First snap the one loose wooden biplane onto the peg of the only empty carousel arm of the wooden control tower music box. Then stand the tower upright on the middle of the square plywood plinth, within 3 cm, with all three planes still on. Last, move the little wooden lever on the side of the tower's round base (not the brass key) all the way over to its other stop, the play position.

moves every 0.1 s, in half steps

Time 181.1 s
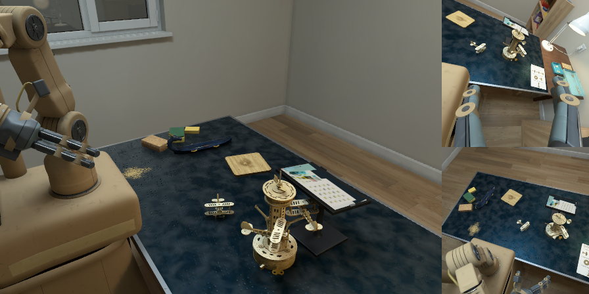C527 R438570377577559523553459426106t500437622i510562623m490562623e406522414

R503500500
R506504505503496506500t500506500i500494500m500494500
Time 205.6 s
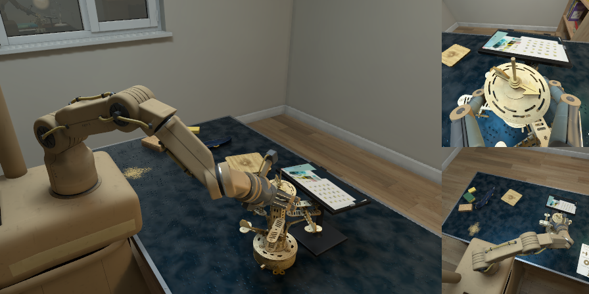C527 R530616413560556557569500428071t500456622i510542623m490541623e456557401

Rt500503500i500496500m500496500
Rt500503500i500501500m500496500
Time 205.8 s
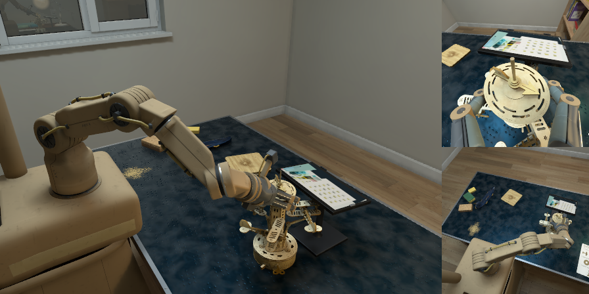C527 R530616413560556557569500428067t500458622i510540623m490539623e456557401

Rt500503500m500496500
Rt500503500m500496500
Rt500503500m500501500
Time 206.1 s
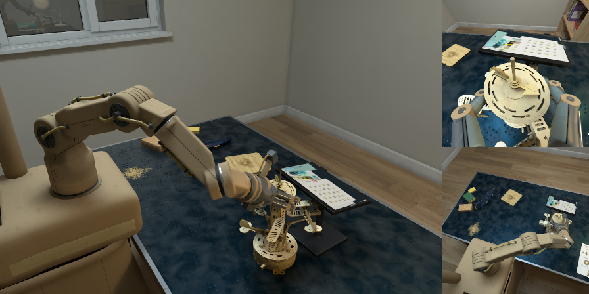C527 R530616413560556557569500428066t500460622i510542623m490538623e456557401

Rt500499500m500500499
Rt500502500i500497500m500496500
Rt500504500i500495500m500494500
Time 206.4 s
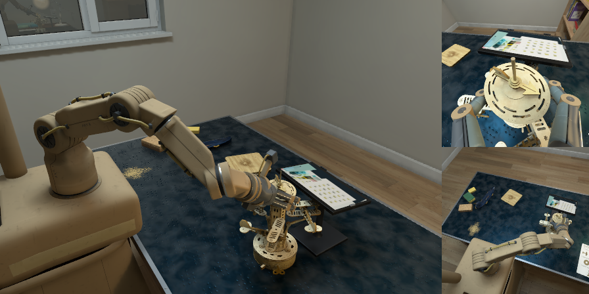C527 R530616413560556557569500428066t500460622i510541623m490539623e456557401

hold
Rt500505500i500496500m500494500
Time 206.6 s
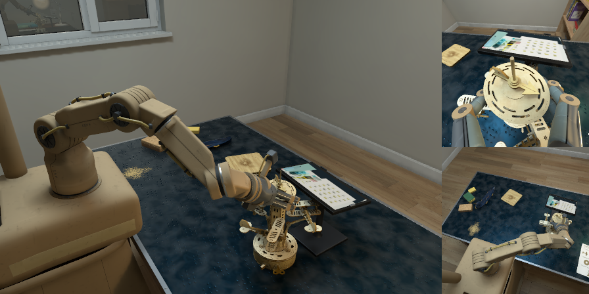C527 R531617413560556557569500428063t500462622i510540623m490538623e456557401

Ri500496500
R500494500m500494500
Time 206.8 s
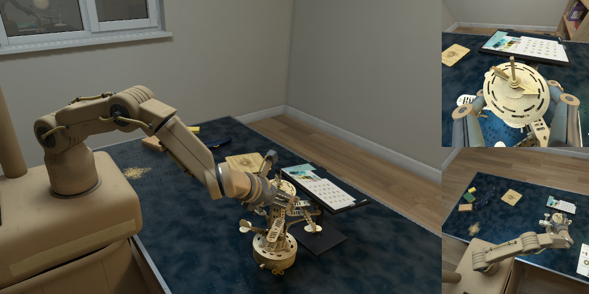C527 R531616413560556557569500428062t500462622i510539623m490537623e456557401

R497490500t500504500
R491490497
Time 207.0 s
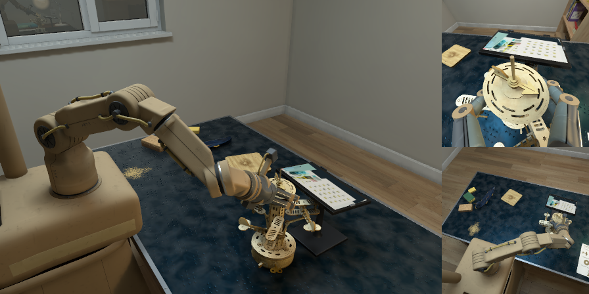C527 R530616413560556557569500428062t500462622i510539623m490537623e456557401

R483492495
R471492492
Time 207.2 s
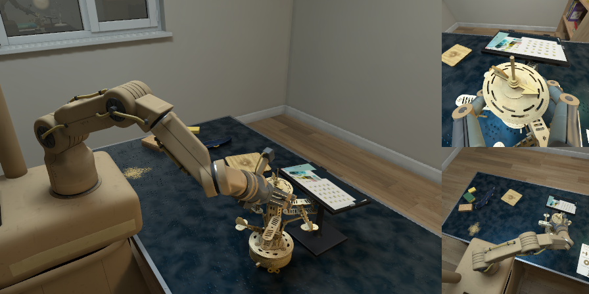C527 R528615412560556557569500428061t500462622i510539623m490537623e455555401

R462494494
R458492498499500501500
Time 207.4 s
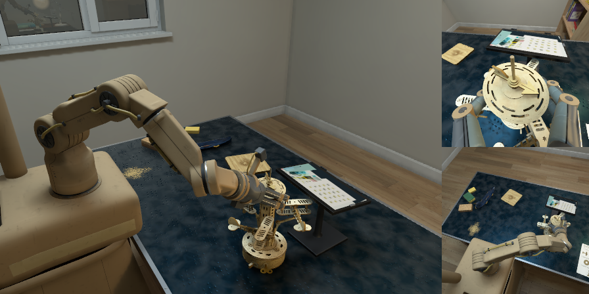C527 R523614411560556557569500427061t500462622i510539623m490536623e453552400

R458490504
R463486509
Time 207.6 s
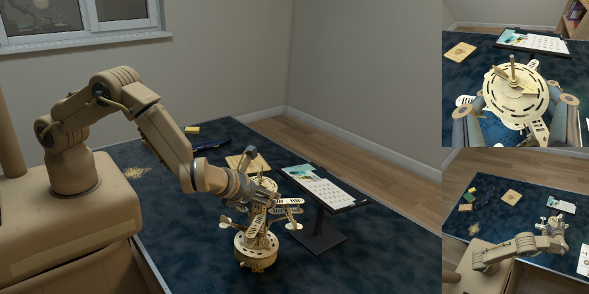C527 R519613411560556556568500427061t500462622i510539623m490536623e450548401

R472486512
R485490507
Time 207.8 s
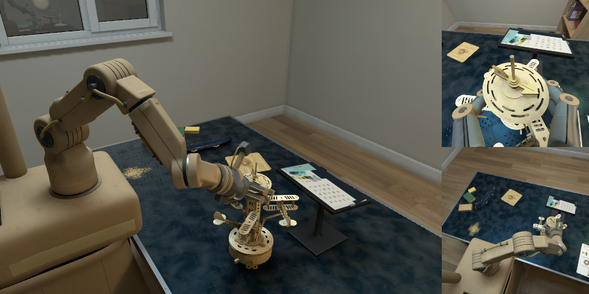C527 R516611413560556556568500427061t500462622i510539623m490536623e448545401

hold
hold
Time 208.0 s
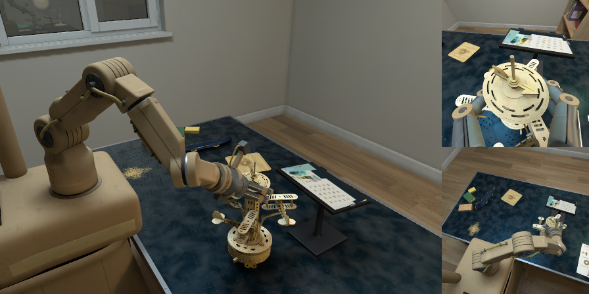C527 R516611413560556557569500427061t500462622i510539623m490536623e448544402

hold
R493498510
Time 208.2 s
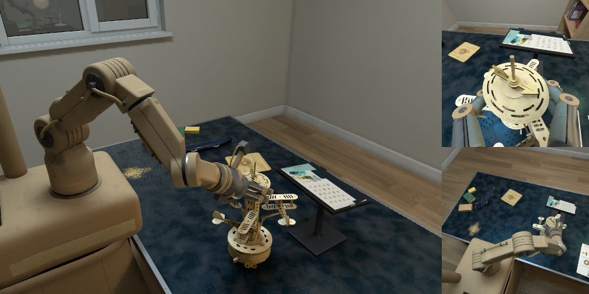C527 R516611413560556557569500427061t500462622i510539623m490536623e448544402

R485496519500498500500
R472494526500496500500
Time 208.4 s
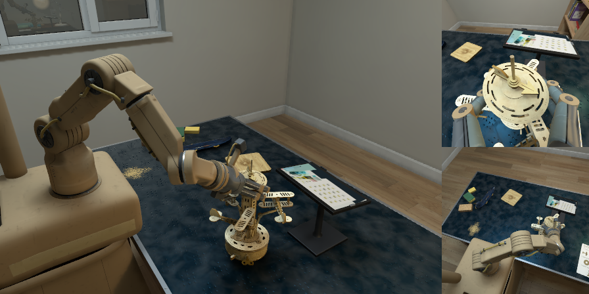C527 R513611415560556557569500428061t500462622i510539623m490536623e447543403

R463494534500496500500
R453492547500494500500
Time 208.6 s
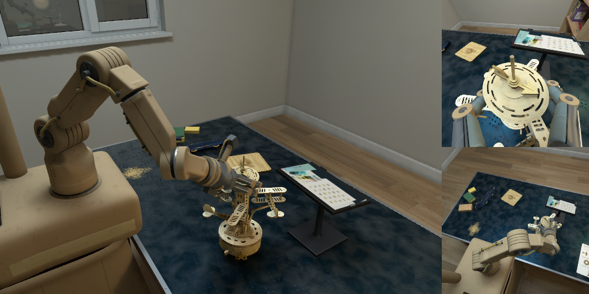C527 R510610418559556558570500429061t500462622i510539623m490536623e445540404

R449492562501490501500
R463492583503490500500
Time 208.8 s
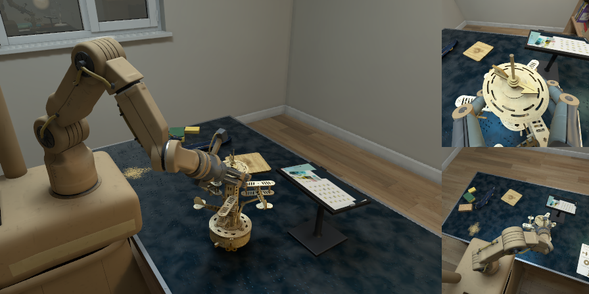C527 R503609427557556560572500431061t500462622i510538623m490536623e443536407

R482492601503492500500
R499492609500492500500
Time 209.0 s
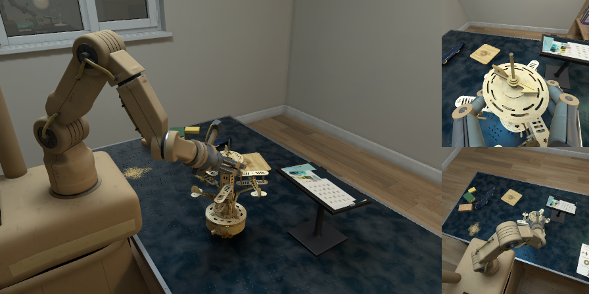C527 R502608438556556561574500433061t500462622i510538623m490536623e442533412

R512492610500492500500
R520492610503492500500
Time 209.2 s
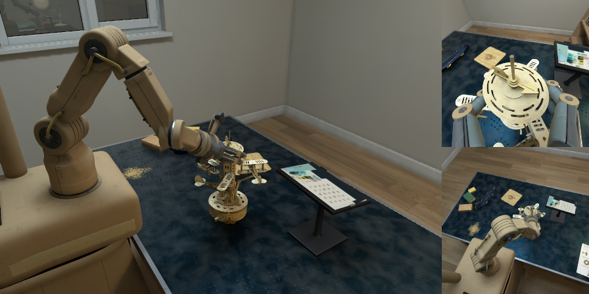C527 R503608450554556563576500435061t500462622i510538623m490536624e442532419

R526494610503494500500
R527496608
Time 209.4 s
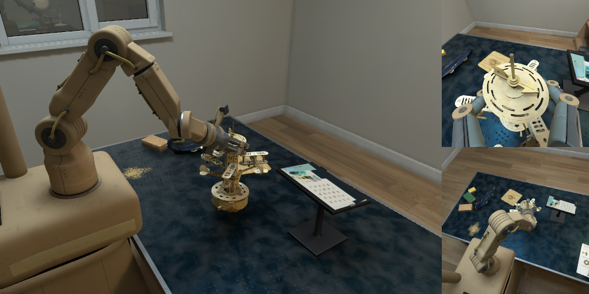C527 R506607462553556564577500436061t500462622i510538623m490536623e444533424

R530494608501496499500
R531494607501494499500
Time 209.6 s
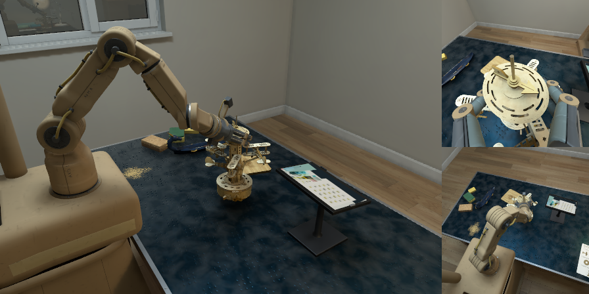C527 R509607474552556565578500437061t500462622i510538623m490536623e445534430

R531496607503494500500
R533498605503496500500
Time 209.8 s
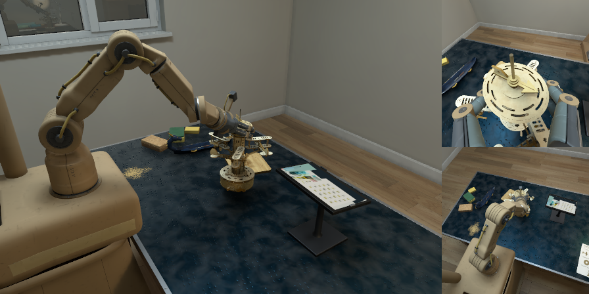C527 R513607486551556566579500439061t500462622i510538623m490536623e447537436

R533498605501496499500
R530500600501496499500
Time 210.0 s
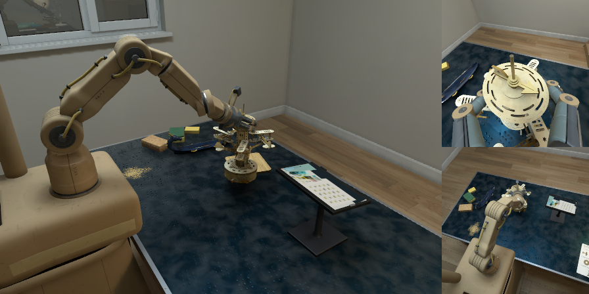C527 R516607498550556567580500440061t500462622i510538623m490536624e449541442

R527502591
R523504580501498499500
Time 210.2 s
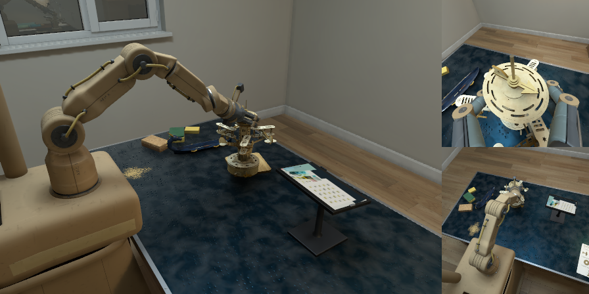C527 R518608507549556567581500441061t500462622i510538623m490536624e451546447

R520504569501496499500
R517504558
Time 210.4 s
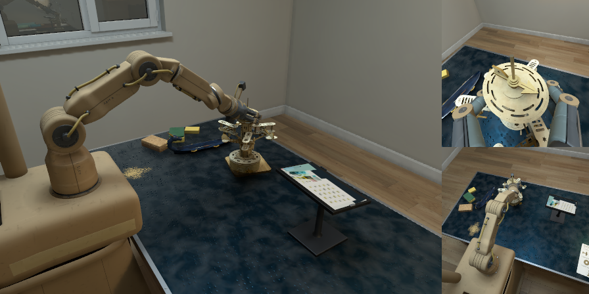C527 R520609514548556568582500442061t500462622i510538623m490536624e452551451

R515506548504498498500
R512508539504498498500
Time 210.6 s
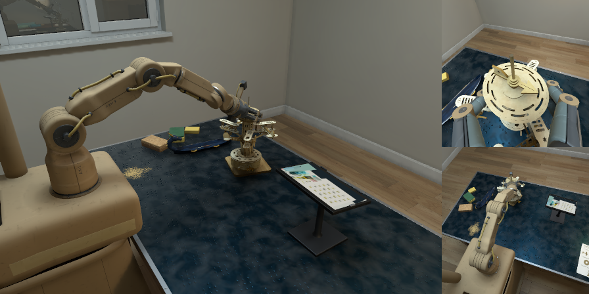C527 R522610519548555569582500443061t500462622i510538623m490536623e453555454

R509508531501498499500
R506510525500498500500
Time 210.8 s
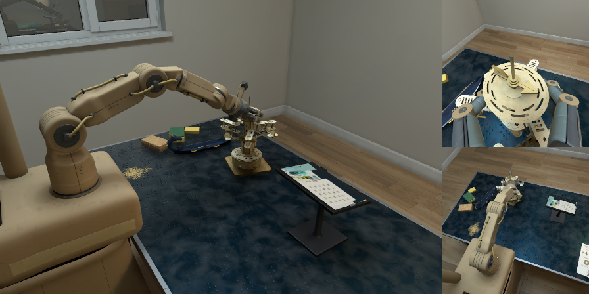C527 R522611522548555569582500443061t500462622i510538623m490536624e454559456

R506514520500496500500
R503514511
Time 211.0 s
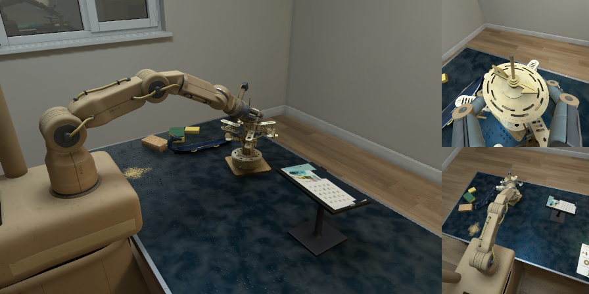C527 R523613524546555569583500444061t500462622i510538623m490536624e455563457

R502510504
hold
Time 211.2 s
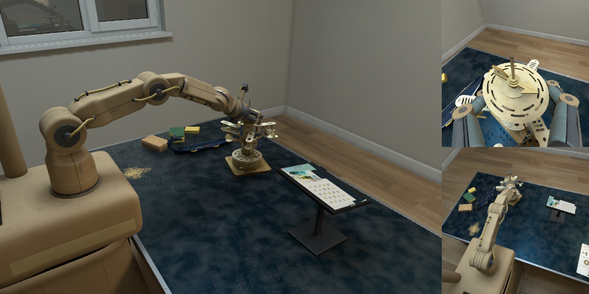C527 R523614525546555570583500445061t500462622i510538623m490536623e455565457

R501500499501500499500
hold
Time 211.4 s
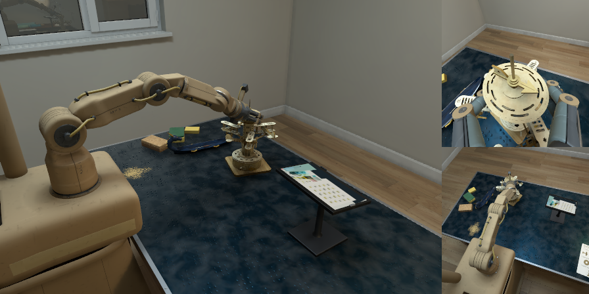C527 R523614525547554570583500445061t500462622i510538623m490536624e455565457

hold
R500500497t500508499i500495500m500493499
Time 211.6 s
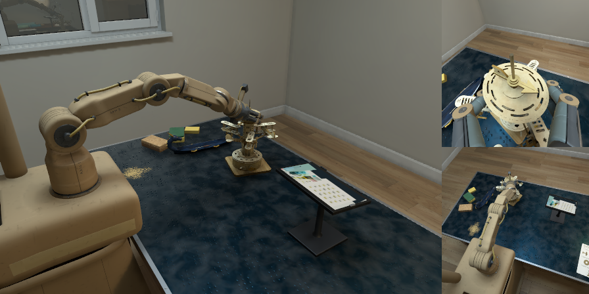C527 R523614525547554570583500445061t500462622i510538623m490536624e455565457

R500502497t500511499i500493500m500491499
Rt500503500i500498500m500497500
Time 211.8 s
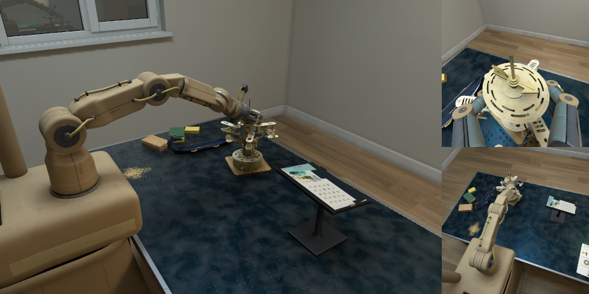C527 R523614525547554570583500445059t500463622i510538623m490536623e455565457

R501502499t500498500i500501500m500501500
Rt500497500i500503500m500502500
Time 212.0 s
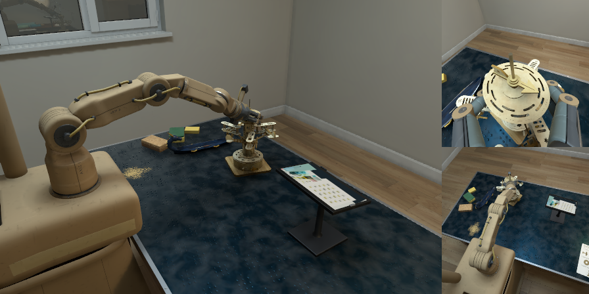C527 R523615525547554570583500445060t500462622i510538623m490536623e455566457

Rt500497500i500503500m500503500
Rt500497500i500504500m500503500
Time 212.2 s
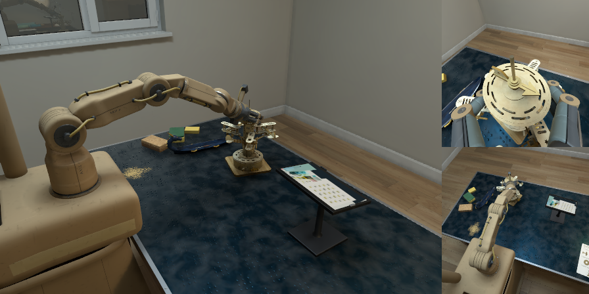C527 R523615525547554570583500445064t500461622i510539623m490538623e455566457

Rt500493500i500506500m500508500
Rt500489500i500511500m500511500
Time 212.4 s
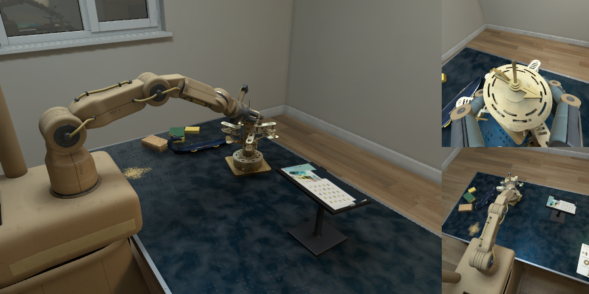C527 R523615525547554570583500445071t500457622i510543623m490542624e455566457

Rt500491500i500508500
hold
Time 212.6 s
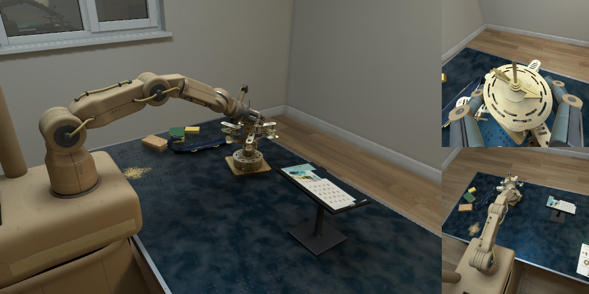C527 R523615525547554570583500445082t500451622i510549624m490547624e455566457

hold
hold
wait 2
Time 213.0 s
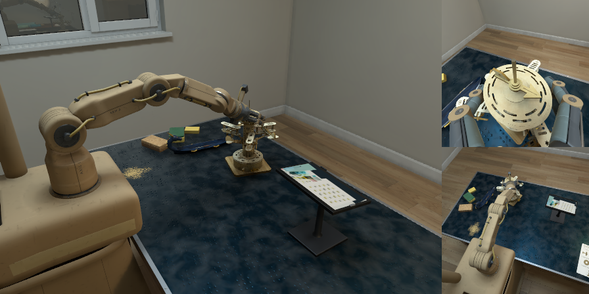C527 R523615525547554570583500445086t500450622i510550623m490549623e455566457

R498498496t500497500i500502500m500502500
R494492486499496504500t500495500i500504500m500505500
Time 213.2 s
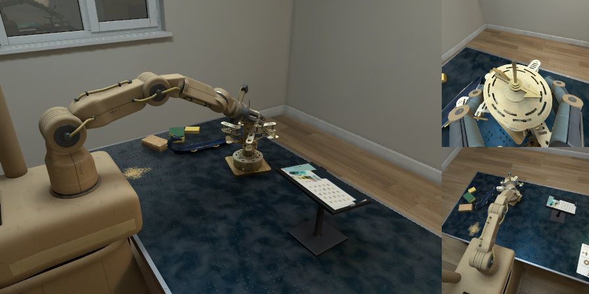C527 R523614525547554570583500445086t500449622i510550623m490550623e455565457

R488484472499490510500t500496500m500504500
R479478450500482514500
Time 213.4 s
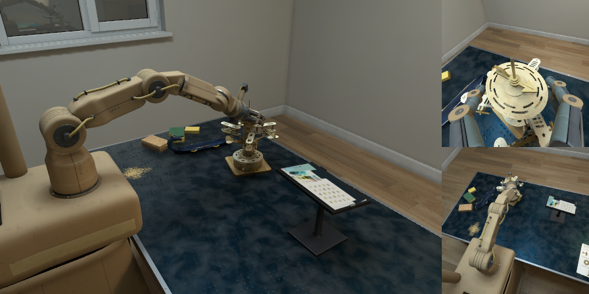C527 R521613523542556571585502447093t500446622i510553624m490553624e455562455

R470478427503476517500
R465490409509476520500
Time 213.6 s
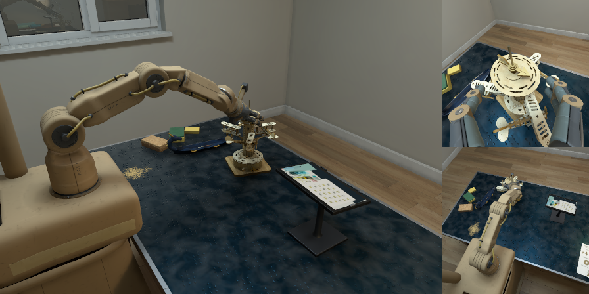C527 R519611517536557574588506453094t500445622i510553624m490553624e456557450

R465504401516478518500
R470522403524484509500
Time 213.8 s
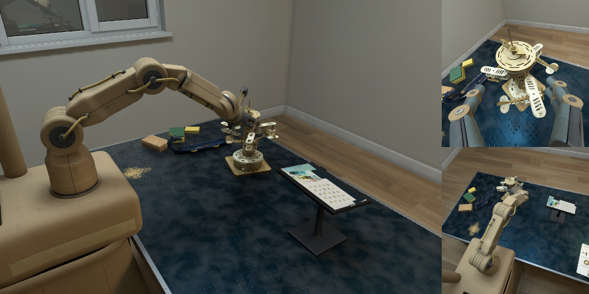C527 R515610507525556579591514461094t500445622i510553624m490553624e457553443

R478540416527492501500
R484556438527506492500
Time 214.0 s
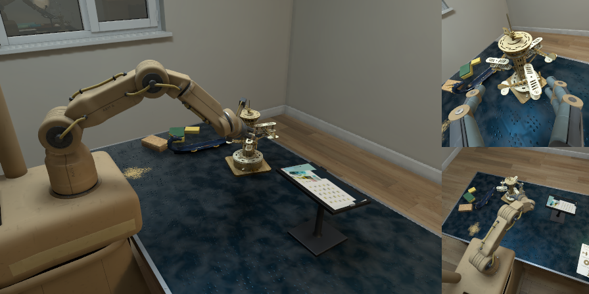C527 R511614495521546586592520467094t500445622i510553624m490553624e460555437

R489564459522516485500
R492570476514526480500
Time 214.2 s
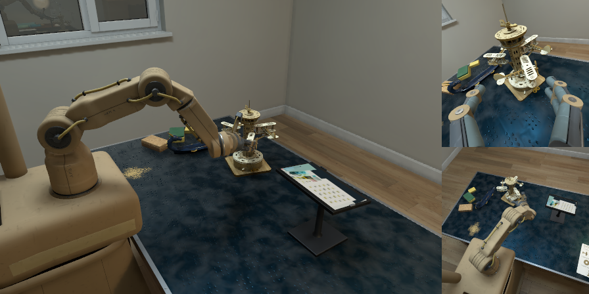C527 R510621491528536589591518464094t500445622i510553624m490553624e462559435

R493574490505532477500
R490574496495534476500
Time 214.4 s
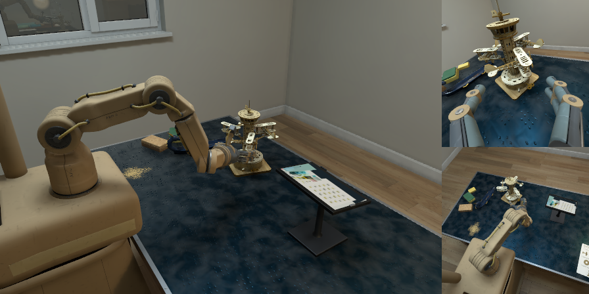C527 R510629490542531586588512453094t500445622i510553624m490553624e463564437

R487572496487534476500
R484564496484532479500
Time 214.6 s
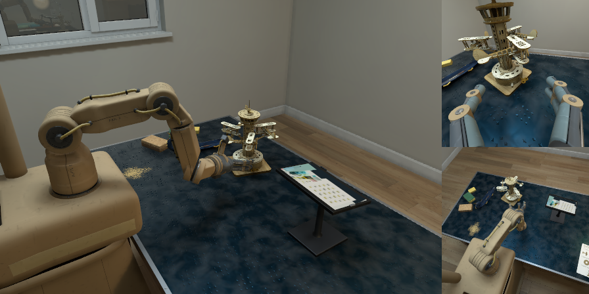C527 R509637489555530578581502442094t500445622i510553624m490553624e463569441

R486552495484526482500
R489538495485520486500
